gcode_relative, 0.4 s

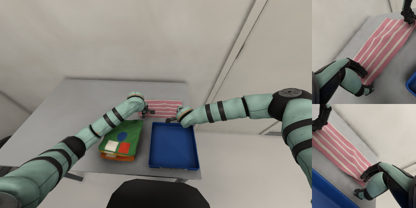R 511 -90 25, 8 0 -100, 100 -5 8, 30, tips 13 18 105, 18 61 105, 4 61 105. L 519 109 25, -14 1 -99, -99 5 14, 29, tips 13 -18 104, 18 -60 105, 3 -60 105. Base. Camera 124 7 595, 64 6 -77, 8 -100 -1

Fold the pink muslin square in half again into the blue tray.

T1 G91 G1 X-5.7 Y-2.6 Z22.2 A0.0 B3.5 C4.0 S29.6
T2 G91 G1 X-9.5 Y-2.3 Z20.3 A0.1 B-1.3 C-3.1 S29.4
